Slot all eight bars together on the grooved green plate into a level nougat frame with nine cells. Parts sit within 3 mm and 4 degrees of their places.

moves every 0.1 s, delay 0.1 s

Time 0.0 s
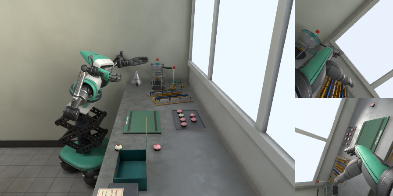C520 R445586634576503565559539429096t515488623i521606624m504606625r487607622l472604602e366653602 L492585739582496443444515419096t515512623i521394624m504394625r487393622l472396602e431600828

hold
B501499497
L500500500 B503496490
B506491480
B509487470
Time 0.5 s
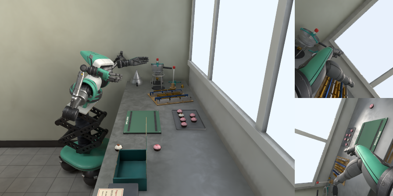C520 R443586630578504562556539427096t515488623i521606624m504606625r487607622l472604602e363653600 L493585734580496440441515420096t515512623i521394624m504394625r487393622l472396602e435600824

R500501497 B512482460
B515478450
B517475442
B519472436
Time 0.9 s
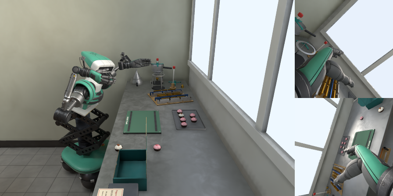C520 R435586611585503553547539421096t515488623i521606624m504606625r487607622l472604602e354653593 L497585709572496431432515428096t515512623i521394624m504394625r487393622l472396602e447600809

B520469430
B521467425
B522466421
B523464419
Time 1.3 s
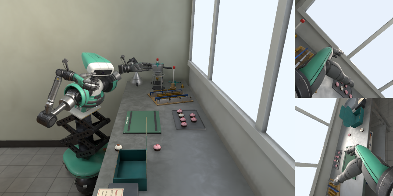C520 R414586581594503534530539413096t515488623i521606624m504606625r487607622l472604602e332653581 L495585664556496417419515444096t515512623i521394624m504394625r487393622l472396602e467600774

B523464418
B523464418
B522465420
B522466423
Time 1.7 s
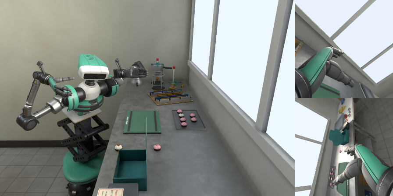C520 R379586551600503507505539408096t515488623i521606624m504606625r487607622l472604602e296653572 L479585608532496405406515468096t515512623i521394624m504394625r487393622l472396602e482600716

B521468428
B519471433
B517474440
B515477448
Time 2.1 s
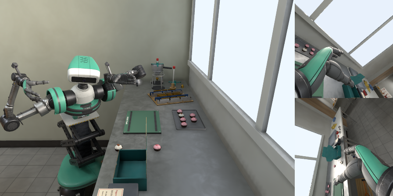C520 R351586536599503489489540409096t515488623i521606624m504606625r487607622l472604602e277653572 L460585574514496401402515485096t515512623i521394624m504394625r487393622l472396602e483600685

B513481457
B510486466
B508490475
B505494486
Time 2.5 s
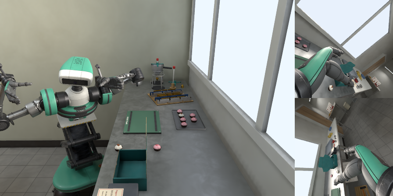C520 R332586529597503477478540411096t515488623i521606624m504606625r487607622l472604602e260653574 L444585554503496400401515497096t515512623i521394624m504394625r487393622l472396602e480600658

hold
hold
hold
hold
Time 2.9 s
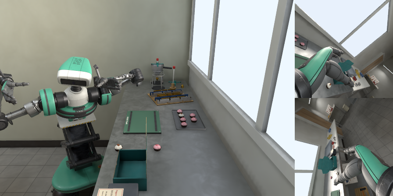C520 R330586529597503476477539411096t515488623i521606624m504606625r487607622l472604602e258653575 L443585552501496400401515498096t515512623i521394624m504394625r487393622l472396602e479600654

hold
hold
hold
hold
hold
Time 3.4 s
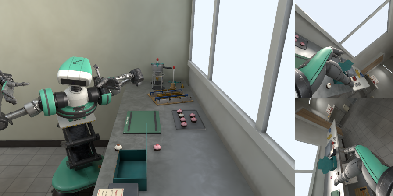C520 R329586529597503476477539411096t515488623i521606624m504606625r487607622l472604602e258653575 L442585552501496400401515498096t515512623i521394624m504394625r487393622l472396602e479600654

Li501500500m501500500r500516501l500505502
Li502500500r500544493l502529507
Li502500500m502500500r502562465l506558491
Lr503548448l507558463
Lr502519457l505533455
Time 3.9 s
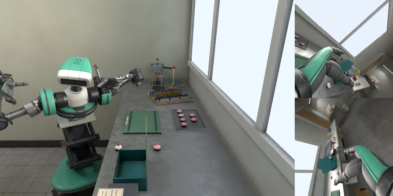C520 R329586529597503476477539411096t515488623i521606624m504606625r487607622l472604602e258653575 L442585552501496400401515498096t515512623i523395624m506394625r488451601l476443603e479600654

Lr501503481l501507467
Ll500500489
Lt500499500i501505501m500502500r500501496l500499495
Lt500493501i501510501m500507500
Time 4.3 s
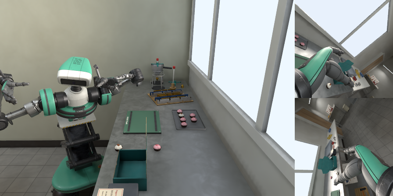C520 R329586529597503476477539411096t515488623i521606624m504606625r487607622l472604602e258653575 L442585552501496400401515498096t515512623i523394624m506394625r490460570l479461562e479600654

Lt500489501i500514501m500512500
Lt500486501i500512500m500512500
Lt500487500i500511500m500512500
Lt500488500i500511500m500512500
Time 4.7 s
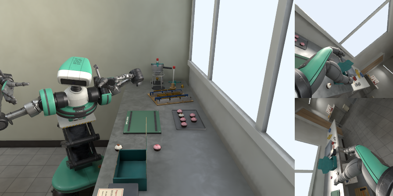C520 R329586529597503476477539411096t515488623i521606624m504606625r487607622l472604602e258653575 L442585552501496400401515498079t515501624i524409626m506405625r490460567l478461560e479600654

Lt500487500i500512500m500512500
Lt500487500i500512500m500512500
Lt500489500i500512500m500512500
Lt500490500i500512500m500512500
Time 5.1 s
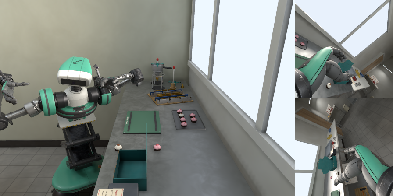C520 R329586529597503476477539411096t515488623i521606624m504606625r487607622l472604602e258653575 L442585552501496400401515498049t515485624i524423626m506420625r490460567l478461560e479600654

Lt500491500i500506500m500511500
Lt500492500i500504500m500505500
Lt500497500m500504500
Li500502500m500501500
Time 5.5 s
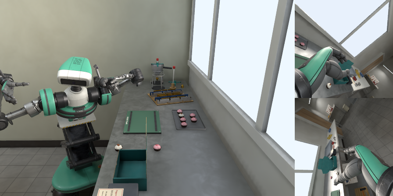C520 R329586529597503476477539411096t515488623i521606624m504606625r487607622l472604602e258653575 L442585552501496400401515498026t515474624i524434626m506433625r490460567l478461560e479600654

Lt500494499i499505499m500505499r500499498l501500499
Lt500498500i500500499m500501500r500500499l501500500
Li500499500
Lr500500501
